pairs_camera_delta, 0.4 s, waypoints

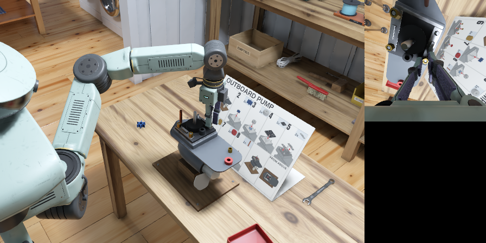R 95 -4 1189, 0 78 63, 51 -54 67, 14. Base. Camera 1008, 0 -78 -63

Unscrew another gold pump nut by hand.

position x=+0 y=+1 z=+0 rotation rx=-0.2 ry=+30.5 rz=+24.8 grip=+14 | base forward=+0 left=+0 turn_left=+0.0
